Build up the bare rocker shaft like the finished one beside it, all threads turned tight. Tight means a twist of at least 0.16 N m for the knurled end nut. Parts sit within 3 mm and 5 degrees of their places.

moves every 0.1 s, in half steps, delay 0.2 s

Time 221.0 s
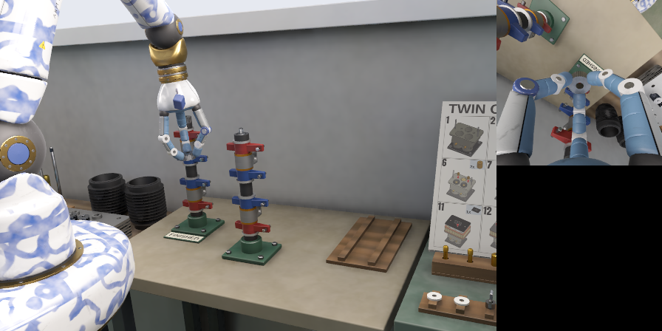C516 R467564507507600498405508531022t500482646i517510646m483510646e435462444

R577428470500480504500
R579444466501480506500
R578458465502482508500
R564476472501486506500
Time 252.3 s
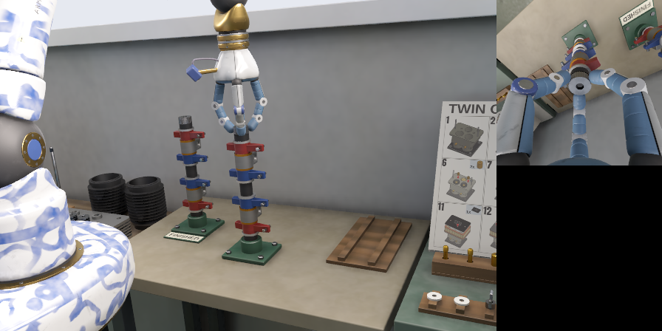C516 R493554496500600500500500600027t500479647i520512647m482511647e428466454

R500502500500528500500t500520490i475486485m522487486
R500500500500562500500m522487486
R500498500499594498500
R500498500501610497500t500520490i474487485m522485486
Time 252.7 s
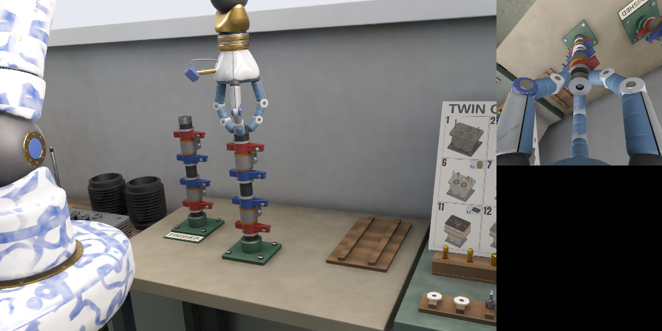C516 R493555496500600500524500597024t500481646i519510646m484511645e427466456

R500498500501612497500t500522488i471486482m524484483
R500498500502612499500t500524486i469485479m527482480e482512527
R501498502500612500500t500525486i468485479
R501498502499612498500
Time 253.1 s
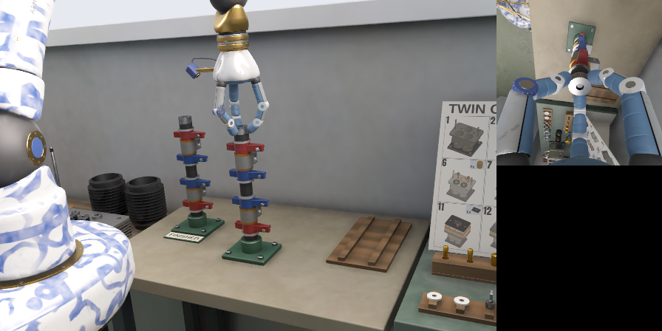C516 R492555496500600500587500550023t500481646i518509646m484510645e424468460

R503498501499612498500
R502498499501612497500e479520530
R502498499501612497500
R502496499499612498500
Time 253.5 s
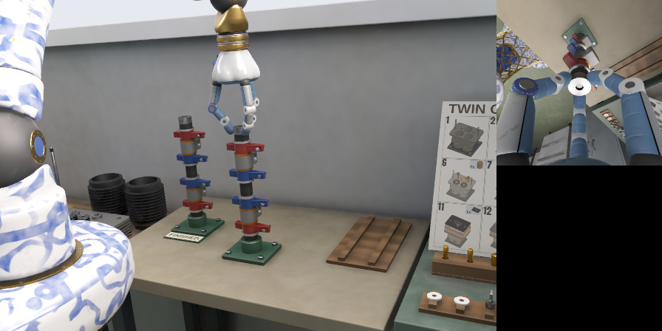C516 R492555496500600500596500471023t500481646i518510646m484510645e420471466

R504496498499612498500
R504496498499614498500e481530538
R504498498501612497500
R504498498499612498500
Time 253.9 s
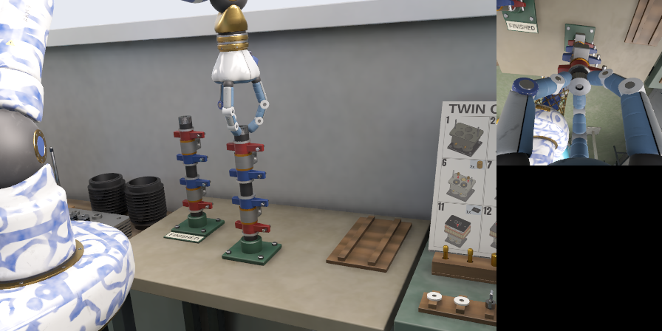C516 R492555496500600500544500410023t500481646i517510646m484510645e416477473

R503496496499608498500i470484479m529482479
R504496498499590498500e490532529
R503496496499568498500
R503496496500550500500
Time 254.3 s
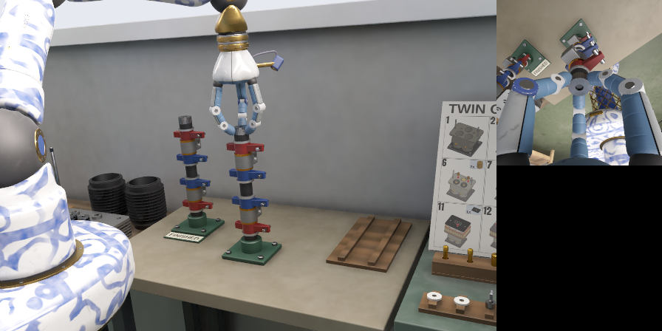C516 R492555496500600500471500404023t500481646i517510646m483510646e413483480

R503496496500538500500
R503496496500528500500
R503496496499522498500
R503496496499520498500
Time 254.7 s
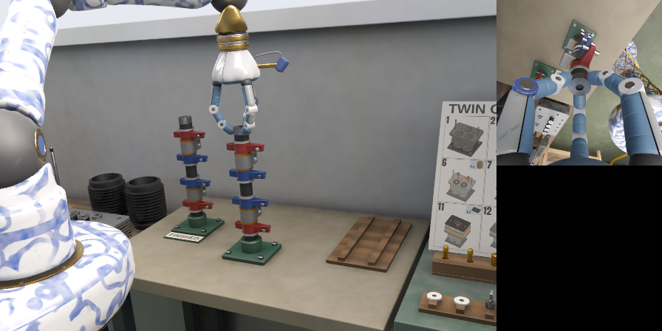C516 R492555496500600500444500417023t500481646i518509646m484510646e412486483

R503496496500518500500
R503496496500518500500i469487479m527480479
R503496496500520500500
R503496496500520500500i468488479m527478478
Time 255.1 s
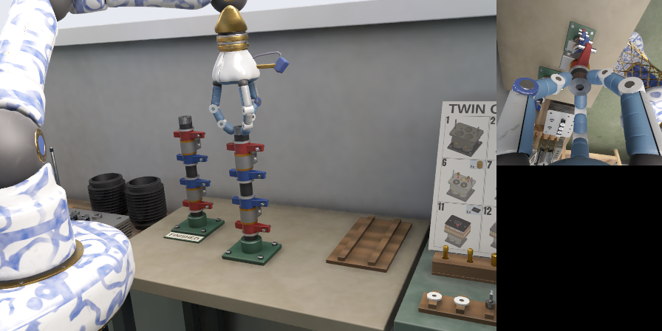C516 R492555496500600500433500426023t500482646i518508646m485512646e412487484

R503496496498518501500
R503496496497518499500
R503496496499520498500e498512510
R502496495500520500500i467489479m526476478
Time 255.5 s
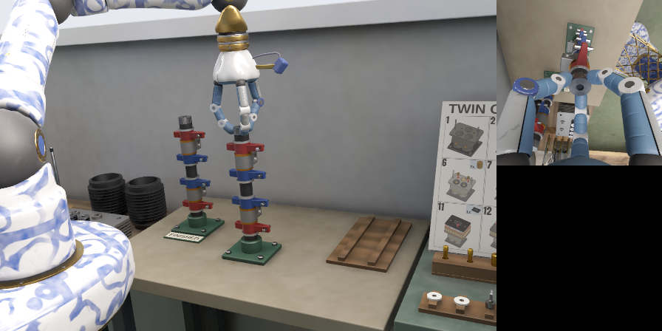C516 R492555496500600500423500436023t500482646i518508646m485512646e412489485

R502496495500520500500
R503496496500520500500
R503496496500520500500
R503496496500520500500i466491479m525475478
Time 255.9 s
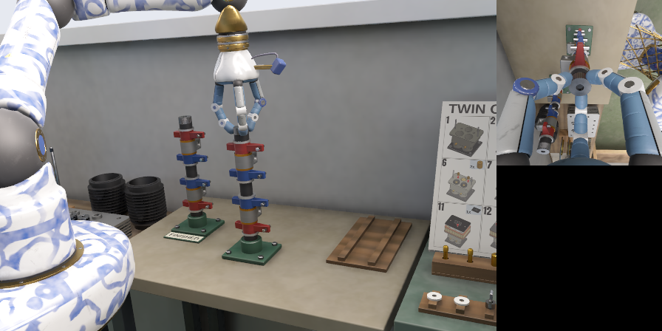C516 R492555496500600500415500447023t500482646i518508646m485512646e412491486

R502496495500520500500
R500496496498520501500t500523487m524473478
R501496497498520501500
R503496496499520498500
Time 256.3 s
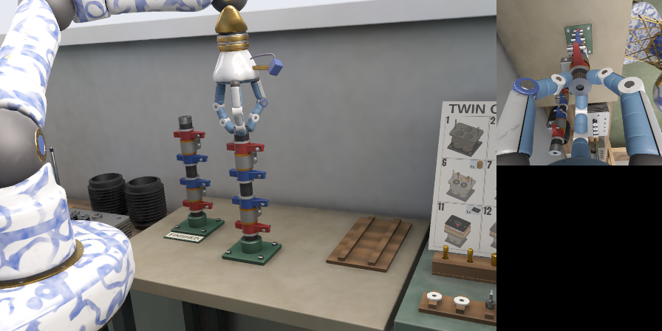C516 R492555496500600500409500460022t500482646i518508646m485512646e412492487

R502496495500520500500i465492479
hold
R501496497500506500500i465494479m523472478
hold
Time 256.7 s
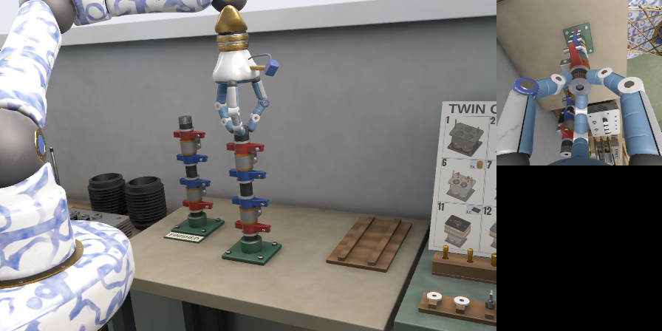C516 R492555496500600500405500470023t500482646i518508646m485513646e412493488

hold
R501498497498508501500t501524486m523471477
R501498497500514500500
R501496497500516500500t501524486i465495479m522470477
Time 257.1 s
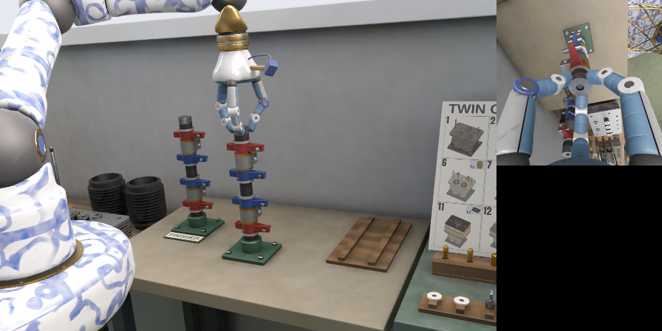C516 R492555496500600500404500472023t500482646i518508646m485513646e411493488

R500496496500516500500
hold
R501498497500506500500t501524486i465497479m522469476
hold
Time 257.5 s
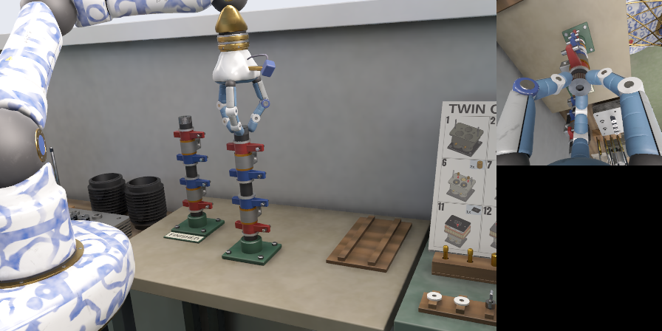C516 R492555496500600500402500480022t500482646i516507645m483513646e411494488

Rt501523487i468498481m524468476
Rt501518491i475495486m522475482
Rt500506497i491499496m508492496
R501496502t500499500i501500500m500500501
Rt500499500i501501500m499500500
Rt500498500i501501500m498500500
Ri501501499m497500499
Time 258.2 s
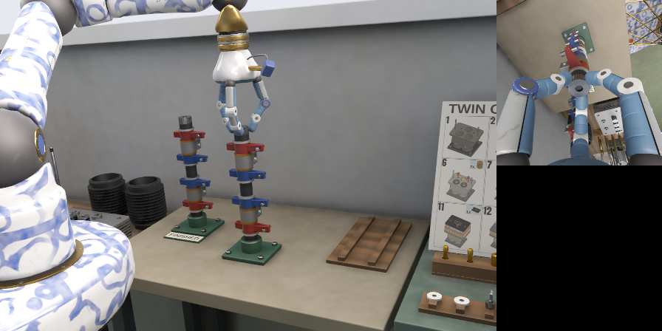C516 R493555496500600500402500481026t500480646i518508646m482515647e412494488

Rt500494500i504504500m494501500
Rt500488500i511508500m489503500
Rt500485501i514510501m487505501
Rt500488501i511507501m491503500
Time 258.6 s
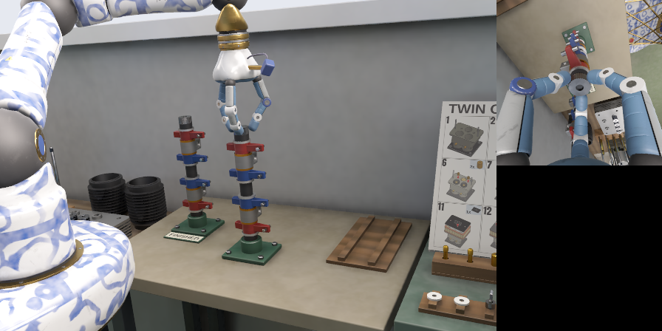C516 R493554496500600500402500481033t500477646i520510646m478516646e412494488

hold
Rt500497500
hold
hold
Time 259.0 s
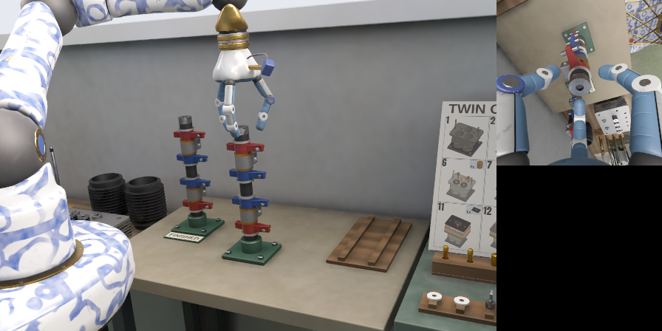C516 R493554496500600500402500481059t500462647i533519647m468519647e412494488

hold
R500496500
R500490500
R500478500
R496464497
R488450488e490484489
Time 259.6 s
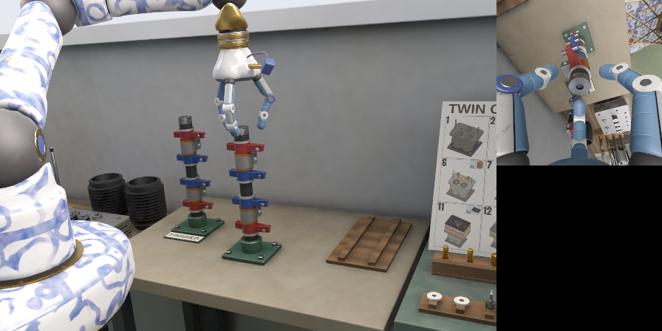C516 R493553496500600500402500481060t500462647i533519647m468519647e412493488

R474444475
R455452457
R440464440
R432478433
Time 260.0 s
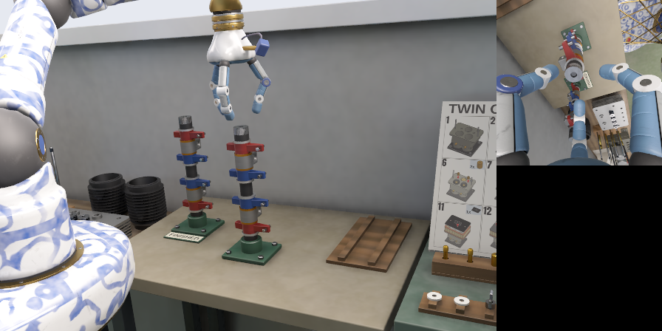C516 R489543492500600500402500481060t500462647i533519647m468519647e406488484

R434488436
R445496446
R458498458
R478500477
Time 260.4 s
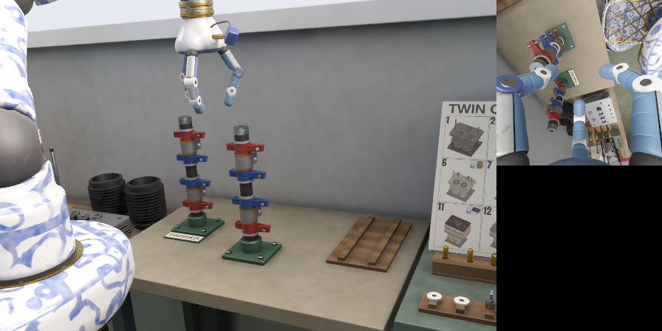C516 R475539479500600501402501481060t500462647i533519647m468519647e393484478

hold
hold
R500500500
hold
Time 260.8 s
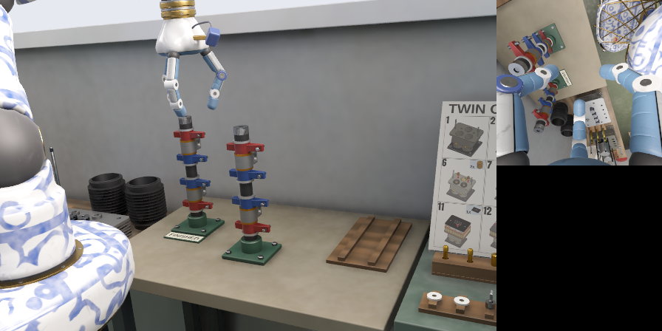C516 R471539475500600500402500481060t500462647i533519647m468519647e390484477

hold
hold
hold
hold
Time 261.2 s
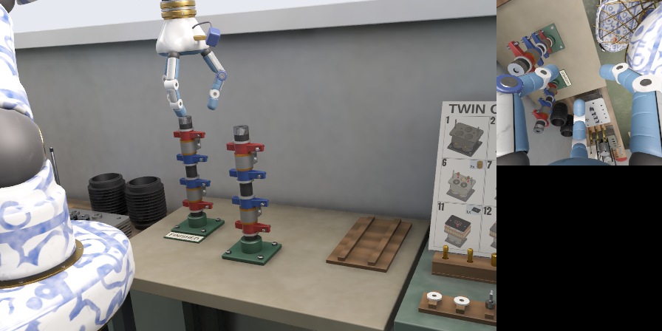C516 R471539475500600500402500481060t500462647i533519647m468519647e390484477

hold
hold
hold
hold
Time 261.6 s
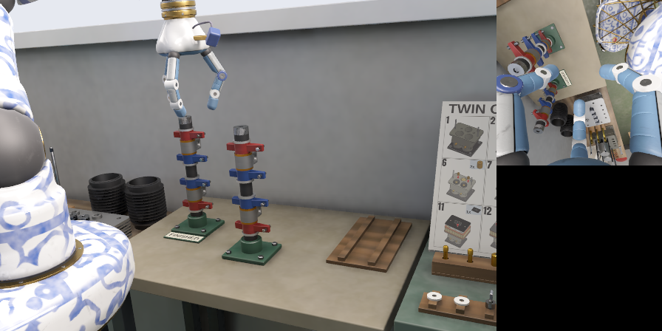C516 R471539475500600500402500481060t500462647i533519647m468519647e390484477

done
